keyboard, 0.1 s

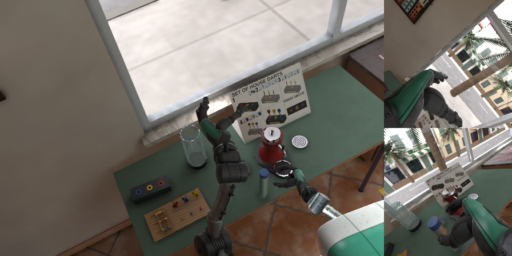R 169 1303 696, -79 50 37, 42 0 91, 57, tips 15 11 124, 24 83 125, 6 83 125, -10 41 67, -21 39 60. L -22 733 629, 45 6 89, 89 -6 -44, 96, tips 15 12 123, 21 -106 124, 4 -106 125, -13 -107 122, -28 -104 102. Base. Camera 2325, -12 79 60, 99 15 0

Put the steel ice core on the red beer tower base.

R> a5 f8 w4 x2
